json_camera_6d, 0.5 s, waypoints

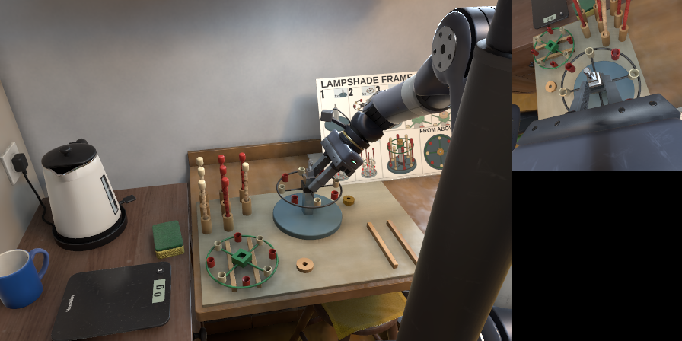R 132 25 911, -64 69 32, -16 -54 83, 30. Base. Camera 623, -2 -85 -53
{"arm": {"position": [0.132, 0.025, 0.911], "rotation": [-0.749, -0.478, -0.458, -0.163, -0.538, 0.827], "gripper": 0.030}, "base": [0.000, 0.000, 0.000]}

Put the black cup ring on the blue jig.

{"arm": {"position": [0.135, 0.084, 0.947], "rotation": [-0.752, -0.478, -0.455, -0.163, -0.534, 0.830], "gripper": 0.000}, "base": [0.000, 0.000, 0.000]}
